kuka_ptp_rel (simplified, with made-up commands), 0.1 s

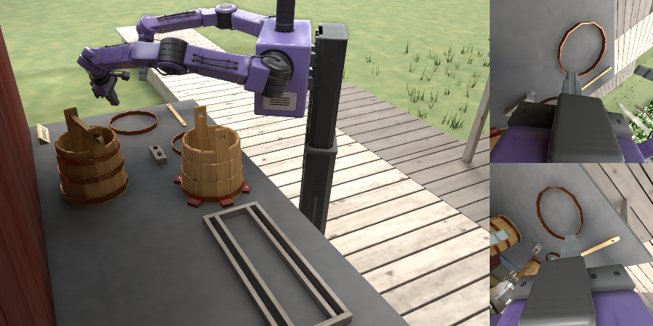R joints 97 38 77 66 -33 -84 51, 633 -180 953, 4 46 -89, -8 -88 -46, 0. L joints 106 11 48 47 1 -81 33, 653 75 953, -5 -46 -89, -7 -88 46, 0. Torso joints 729. Base. Camera -2 1465 1595, 10 -85 -52, -99 -13 1

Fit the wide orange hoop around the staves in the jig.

R: PTP_REL {A1 -1.81, A2 -0.80, A3 -0.76, A4 -1.08, A5 -0.61, A6 2.33, A7 -2.08}
L: PTP_REL {A1 -2.20, A2 -0.52, A3 -0.45, A4 -1.13, A5 -0.29, A6 1.54, A7 -1.73}
